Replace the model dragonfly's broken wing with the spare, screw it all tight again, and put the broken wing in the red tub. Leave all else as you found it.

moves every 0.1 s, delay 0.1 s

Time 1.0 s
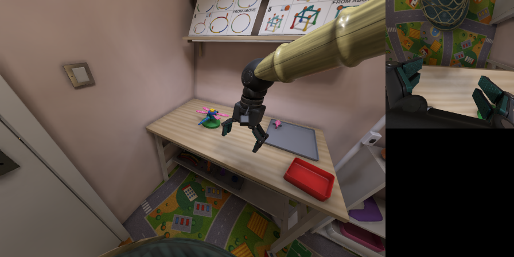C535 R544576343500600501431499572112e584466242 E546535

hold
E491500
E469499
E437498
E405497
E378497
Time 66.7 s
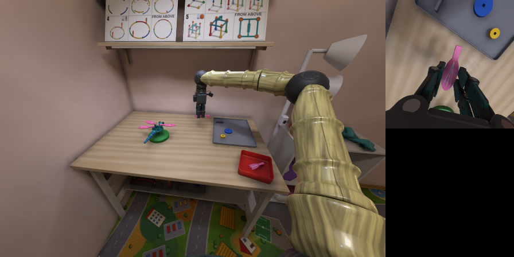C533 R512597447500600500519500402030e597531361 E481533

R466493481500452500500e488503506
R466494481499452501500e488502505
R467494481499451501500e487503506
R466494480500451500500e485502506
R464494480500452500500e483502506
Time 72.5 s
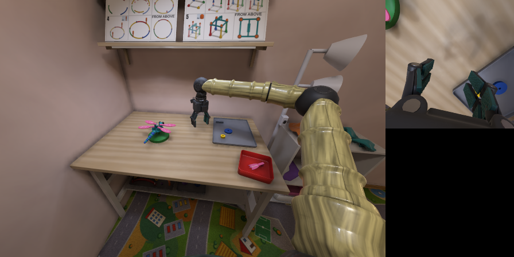C533 R515604430500600500593500536078e611543359 E481533

R549508511500517499500e527509485
R548507511500517499500e525508485
R548507512500516499500e523509486
R548507512500514499500e522509486
R547509511501512500500e521509486
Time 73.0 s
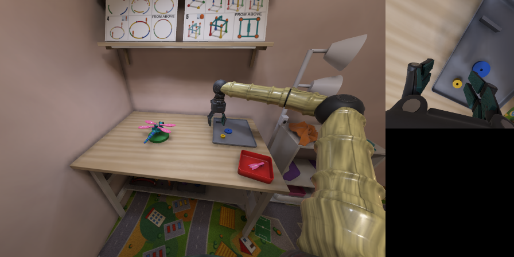C533 R542608436500600500600500503078e626548350 E481533

R544512511501511500500e519510487
R536513508500508499500e513508491
R522514505500505499500e508507495
R510510502
hold
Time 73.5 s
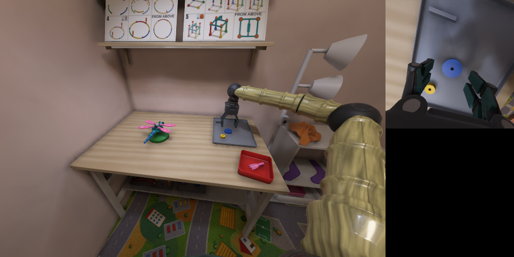C533 R564615441500600500599500485078e635553344 E481533

R499501500
hold
hold
hold
hold
R498498500
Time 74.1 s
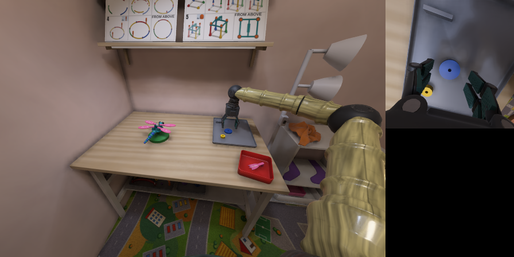C533 R564617441500600500599500485078e635554344 E481533

R497498500
hold
hold
R501500499
R501501499500500500490
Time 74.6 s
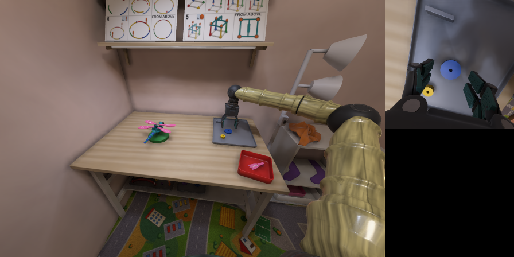C533 R564616441500600500599500485078e635553345 E481533

R501506499
R501512499
R501515500
R501516500
R500513499
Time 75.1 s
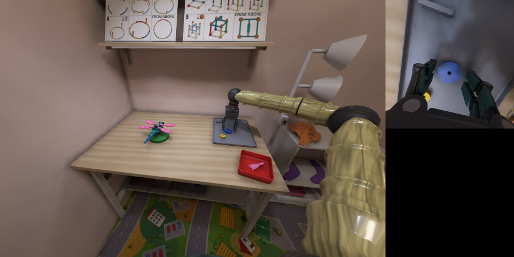C533 R565622441500600500599500485067e635555344 E481533

R499508499
R499503500
hold
hold
R500499499500500500460
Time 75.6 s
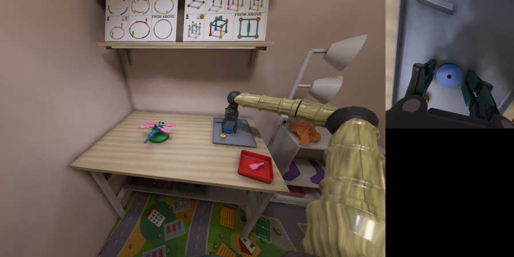C533 R565626441500600500599500485068e635556345 E481533

R499500499500500500460
R499500499500500500460
R500500500500500500490
R500500500500500500490
R500500500500500500490
hold
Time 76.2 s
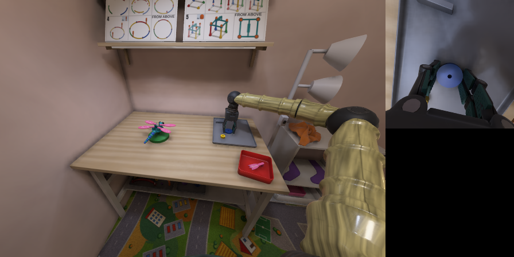C533 R565626441500600500599500485053e635556345 E481533

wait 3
R498490499
R496480499e499497500
R486469498e494492503
R474465497500499500500e488487507
R462470496500498499500e481484512
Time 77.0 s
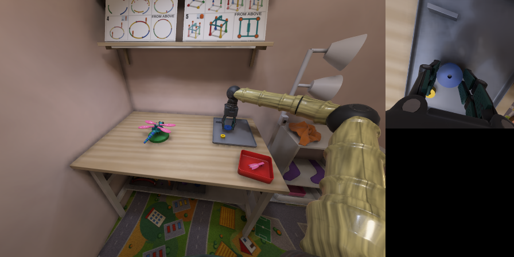C533 R560616441500600500599501485053e634554345 E481533

R454479494500497500500e477486515
R450486494500497500500e475488516
R449490494500497500500e472489517
R448491494500497500500e470488517
R448490494500497500500e470490516
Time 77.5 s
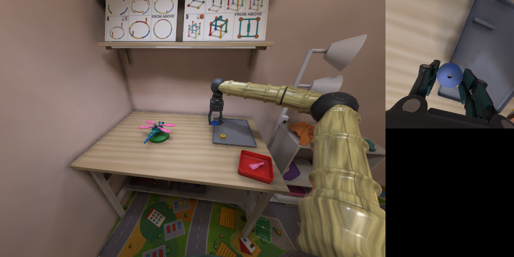C533 R535606438500600500600500491053e622546353 E481533

R449490494500497501500e469491516
R449492494500496501500e468491515
R448492494500496500500e465491515
R447491494500496500500e463491514
R449491494500497500500e464493513
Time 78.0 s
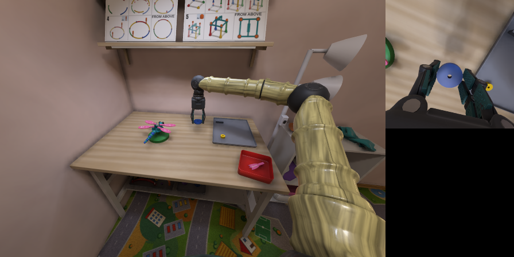C533 R506602435500600500600500498053e603540362 E481533

R450491494500497500500
R449491494500496501500
R448490494501496501500e461492509
R448491493501497500500e460494508
R449492494500497500500e458496508
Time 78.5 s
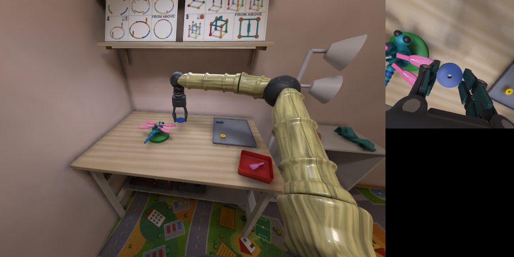C533 R478597433500600500600500504053e582536369 E481533

R448494494500497500500e456498507
R448496494e456498505
R450498494501498501500e457499504
R455500494501498501500e461501503
R469505496
